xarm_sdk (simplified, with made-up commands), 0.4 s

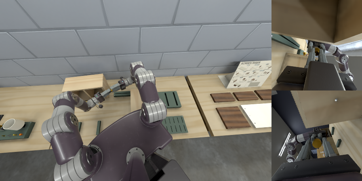R 461 -100 972, 7 100 0, 0 0 -100, 40. L 462 -69 971, 13 -99 0, 1 0 100, 15. Base. Head -34 60. Camera -1 -39 1680, 41 -28 -87, -57 -82 0
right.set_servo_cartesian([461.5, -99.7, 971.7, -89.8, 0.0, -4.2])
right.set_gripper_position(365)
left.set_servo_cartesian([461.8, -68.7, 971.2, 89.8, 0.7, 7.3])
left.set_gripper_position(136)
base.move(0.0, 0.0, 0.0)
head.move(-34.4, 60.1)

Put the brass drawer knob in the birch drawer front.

right.set_servo_cartesian([461.8, -99.8, 971.6, -90.0, -0.4, -4.3])
right.set_gripper_position(292)
left.set_servo_cartesian([461.8, -68.7, 971.4, 89.7, 0.7, 7.3])
left.set_gripper_position(0)
base.move(0.1, 0.0, 0.0)
